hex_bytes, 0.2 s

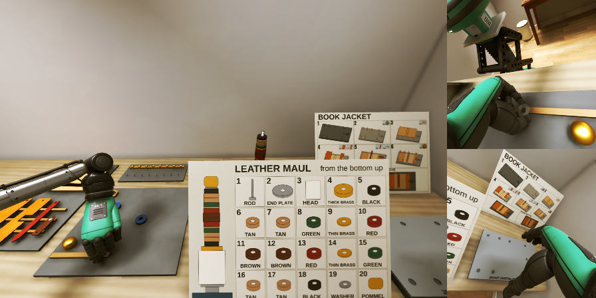R 446 213 190, 0 100 0, 33 0 95, 96, tips 15 -12 123, 21 106 124, 4 106 125, -13 107 122, -28 104 102. L -322 439 252, -16 98 -9, -48 0 88, 11, tips 15 -28 124, 15 -65 125, 6 -44 70, -10 -40 62, -21 -39 56. Base. Camera 464, 0 49 87, 100 1 0

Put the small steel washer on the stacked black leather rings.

8008008008008008000008008008008008008008008008008008008008008008008267FD72A815800790FFF8008008008008008008008017F48008017F48047F97F2800800800
